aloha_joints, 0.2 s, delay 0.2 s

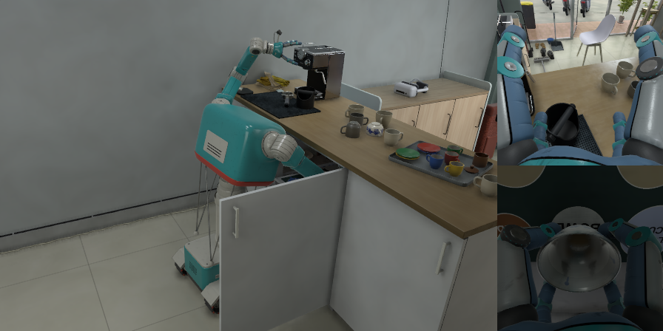R joints 56 16 14 69 8 -111 -42, 601 -344 527, 1 0 -100, 77 64 1, 53, tips 0 -35 122, 34 0 123, 0 32 122, -33 0 123. L joints 110 66 -22 114 -111 82 5, 492 161 1171, 87 -48 -14, -22 -62 75, 126, tips 0 73 123, 73 0 123, 0 -73 123, -73 0 123. Torso joints 154. Base. Camera -1033 -1632 1618, 51 74 -43, 83 -56 3
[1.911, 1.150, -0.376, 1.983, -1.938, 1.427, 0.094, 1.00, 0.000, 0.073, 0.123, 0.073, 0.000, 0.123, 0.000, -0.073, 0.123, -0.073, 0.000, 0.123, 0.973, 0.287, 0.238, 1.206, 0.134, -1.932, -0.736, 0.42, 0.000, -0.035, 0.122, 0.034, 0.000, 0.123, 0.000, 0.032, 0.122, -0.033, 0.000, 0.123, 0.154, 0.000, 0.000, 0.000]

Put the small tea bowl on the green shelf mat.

[1.911, 1.150, -0.376, 1.983, -1.938, 1.427, 0.094, 1.00, 0.000, 0.073, 0.123, 0.073, 0.000, 0.123, 0.000, -0.073, 0.123, -0.073, 0.000, 0.123, 0.990, 0.291, 0.236, 1.167, 0.133, -1.927, -0.737, 0.31, 0.000, -0.021, 0.118, 0.014, -0.001, 0.116, 0.000, 0.013, 0.116, -0.014, -0.001, 0.116, 0.154, 0.000, 0.000, 0.000]
